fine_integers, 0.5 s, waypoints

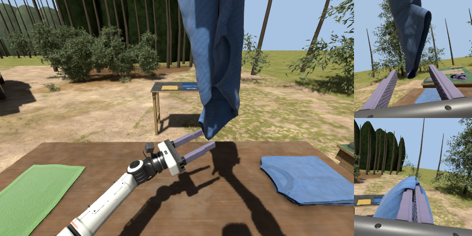R 616 -101 1699, 92 -39 9, -39 -92 -1, 4. L 625 -103 1091, 37 -89 26, -92 -38 0, 75. Base. Head 0 26. Camera 162 0 1400, 90 0 -43, 0 -100 0
61580,-10084,169888,19053,-3922,20851,448,62513,-10342,109136,12529,-8386,16394,7458,0,0,0,2,4497

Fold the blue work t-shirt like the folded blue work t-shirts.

61503,-10061,169924,19035,-3887,20928,0,63707,-12994,110220,12603,-8386,16401,7458,0,0,3,2,4367
